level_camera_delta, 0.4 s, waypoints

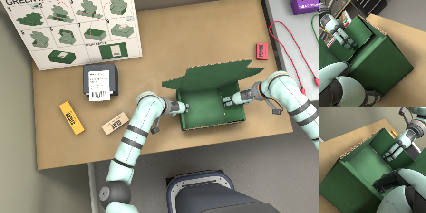R 282 953 203, 0 100 0, -100 0 -8, 52, tips 13 10 105, 17 74 106, 3 75 105. L 62 970 172, 1 100 0, -97 1 -22, 6, tips 13 -44 103, 17 -62 105, 4 -64 104. Base. Camera 1810, 0 98 20, 100 0 0

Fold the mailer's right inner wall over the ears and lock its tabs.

R509506502500500500495t500506500i500501500m500499500 L499505500499500501494t502493497i501505499m500500500 B500500500
